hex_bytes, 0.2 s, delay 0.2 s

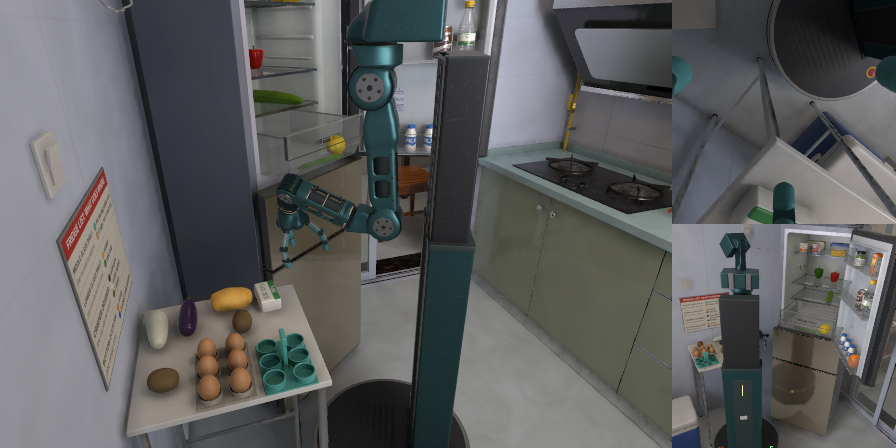R -116 623 1149, 20 98 6, 48 -4 -87, 128, tips 0 -73 153, 63 36 153, -63 36 152. Base. Camera 1529, -1 42 91, 100 2 0

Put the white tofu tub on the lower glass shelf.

64891E80285571E6A120D800800800800800800800800800800800800
